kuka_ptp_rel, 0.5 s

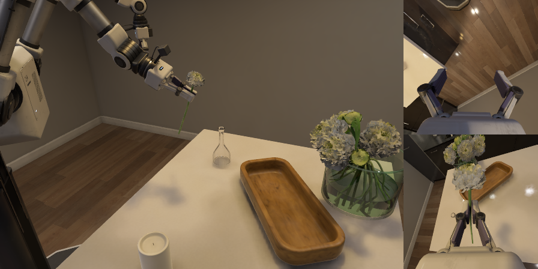R joints 156 -5 122 -122 -31 -11, 610 -324 322, 72 -45 -53, -65 -71 -27, 4. L joints 152 0 91 0 -61 0, 564 248 328, 0 0 -100, 0 100 0, 96. Torso joints 796. Camera 392 -1105 603, 27 85 -46, 95 -32 -4

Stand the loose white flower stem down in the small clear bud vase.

R: PTP_REL {A1 -5.31, A2 -3.83, A3 -8.14, A4 -15.84, A5 -5.74, A6 2.06}
R: GRIP(5.4)
